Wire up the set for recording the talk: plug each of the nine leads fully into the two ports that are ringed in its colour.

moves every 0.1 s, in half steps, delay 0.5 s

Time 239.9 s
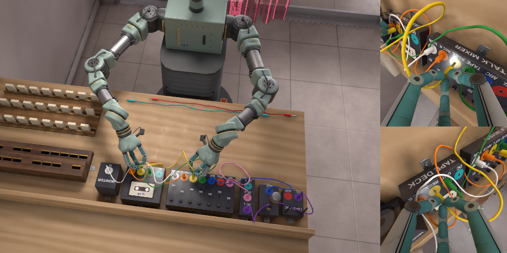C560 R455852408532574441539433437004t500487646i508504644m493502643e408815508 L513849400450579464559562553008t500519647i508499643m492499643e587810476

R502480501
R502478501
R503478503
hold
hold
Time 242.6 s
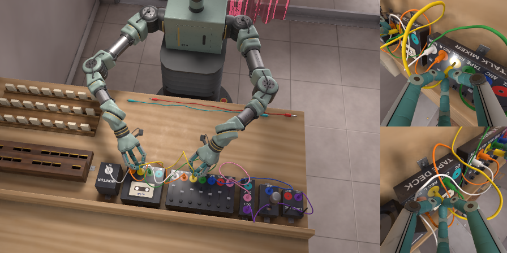C560 R454852408538567436535426443003t500486646i507503643m493502643e405820511 L513849400450579464559562553008t500519647i508499643m492499643e587810476

R503476503
R502478504
R502484504
hold
hold
hold
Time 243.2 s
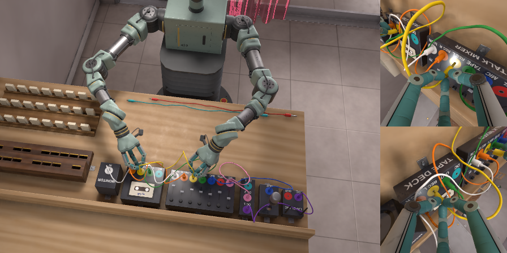C560 R454852408538567437535426443003t500486646i507502643m493502643e405819510 L512850400450579464559562553008t500519647i508499643m492499643e587810476

R501498498493502499500
R503500497488504498500
R503508500488506498500
R502512504491504498500
R503514505
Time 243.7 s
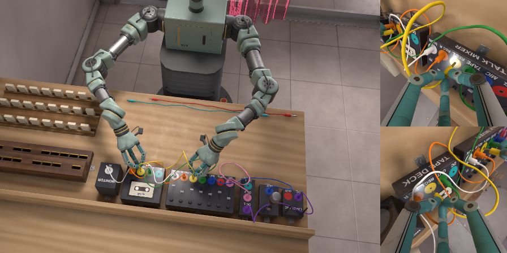C560 R454849408538567436536426443003t500486646i507502643m493502643e405818510 L512849400450579464559562553008t500519647i508499643m492499643e587810476

R500512503
R501508498
R501504496
R500508500
R499510504
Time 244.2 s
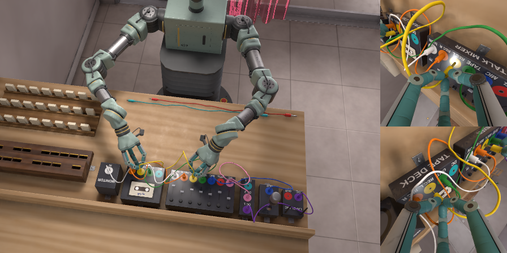C560 R455850407537563432534423446003t500486646i507502643m493502643e404820512 L512849400450579464559562553008t500519647i508499643m492499643e587810476

Rt500496501
Rt500495501
Rm511496493
R500508503t500499500i489495493
Rt500502499
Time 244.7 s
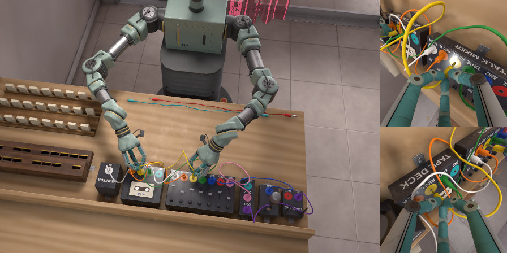C560 R455852407537562431533422447003t500487646i507503643m493503643e404821512 L513849400450579464559562553008t500519647i508499643m492499643e587810476

hold
R500504503e505498497
R500496503e506490492
R502490501
R502482501
R502478501
R500476503
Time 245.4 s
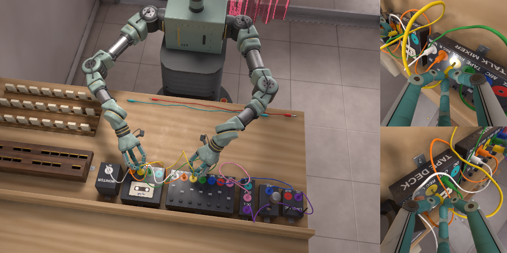C560 R455852407537562431533422447006t500484647i507504643m493504643e403822512 L513849400450579464559562553008t500519647i508499643m492499643e587810476

R502480504
hold
hold
hold
hold
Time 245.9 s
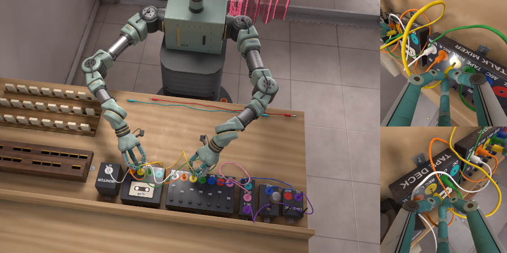C560 R455851407537563432533422447004t500484646i507502643m493502643e403820512 L512850400450579464559562553008t500519647i508499643m492499643e587810476

R501498506503494497500
R500500510505488491500
R498506512505488491500
R498512512
R501514508
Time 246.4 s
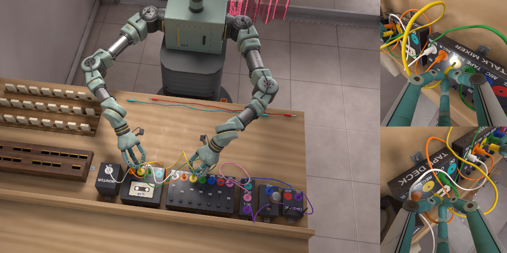C560 R455849407537563432533422447004t500484646i507501643m493502643e403819512 L512849400450579464559562553008t500519647i508499643m492499643e587810476

R502514504
R503510500
R501506496
R501504498
R499508504
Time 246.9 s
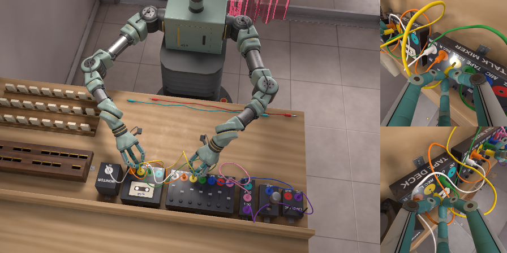C560 R455850409543563435533422447004t500484646i507502643m493502643e403820512 L512849400450579464559562553008t500519647i508499643m492499643e587810476

Rt500501501
Rt500502501
Rt500503500
Rt500502500m511496493
Rt500501500i489495493
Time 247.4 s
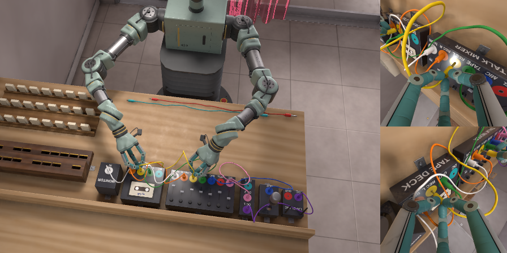C560 R455852408544562435533422447004t500484646i507502643m493502643e403821512 L513849400450579464559562553008t500519647i508499643m492499643e587810476

hold
R502504501
R502498501
R503492500
R503486500
R503480500
R503476503t500498498
R502478504
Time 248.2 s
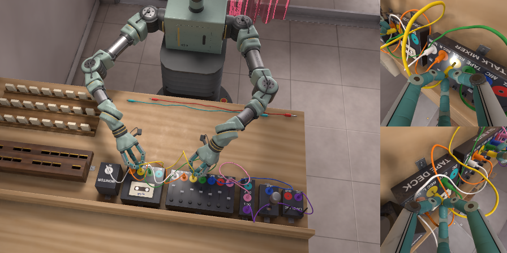C560 R454852409544562435533422447004t500486647i507503643m493503643e403822513 L512849400450579464559562553008t500519647i508499643m492499643e587810476

Rt500498497
Rt500500498i489498494m511499494
Rt500501500
Rt500501502
hold
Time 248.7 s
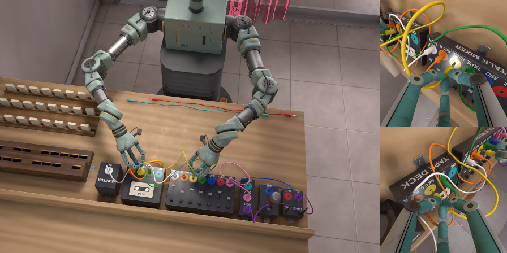C560 R455850408543563435533422447004t500485647i507501643m493502642e403820512 L512850400450579464559562553008t500519647i508499643m492499643e587810476

hold
R503502503498498499500
R503510503497498497500
R503516503497498495500t500501500
R503516503t500502500
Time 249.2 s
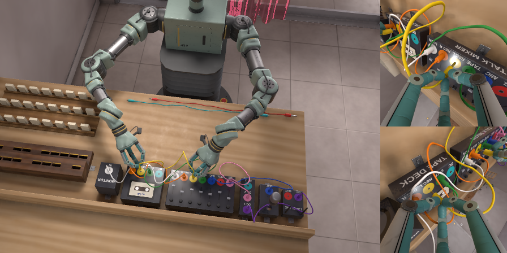C560 R455849408543563435533422447004t500484645i507501642m492501642e403820512 L512849400450579464559562553008t500519647i508499643m492499643e587810476

R503510500t500503500
R503506497
R503504497
R502506501
R501508506
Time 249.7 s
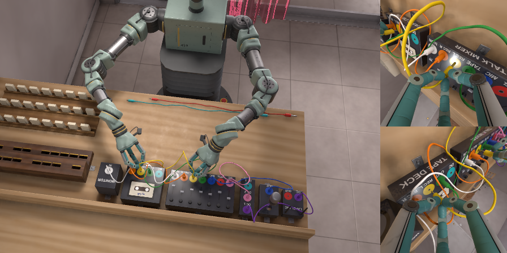C560 R455850408545562435533421448004t500484646i507501642m492501642e403821512 L512849400450579464559562553008t500519647i508499643m492499643e587810476

hold
hold
Rt500497500
Rt500495500
Rt500493500
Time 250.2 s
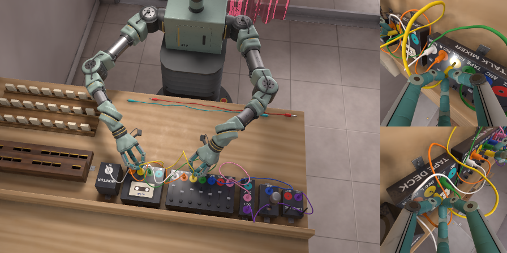C560 R455852408546560435532420448003t500486647i507502643m492502643e403823512 L512849400450579464559562553008t500519647i508499643m492499643e587810476

R500504503t500498500
R502498501t500502500
R502492501
R504486501
R503480503
